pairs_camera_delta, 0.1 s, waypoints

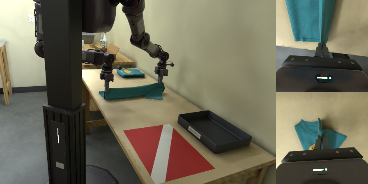R 162 -64 1519, -9 93 35, 46 35 -81, 4. L -206 -14 1323, -9 93 36, 46 36 -81, 4. Base. Camera 1346, 9 -93 -36

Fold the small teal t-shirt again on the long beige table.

R: position x=-9 y=-35 z=+10 rotation rx=+0.5 ry=-0.1 rz=+0.1 grip=-3 | L: position x=-9 y=-29 z=+10 rotation rx=-0.1 ry=+0.1 rz=-0.3 grip=-2 | base forward=+0 left=+0 turn_left=+0.0
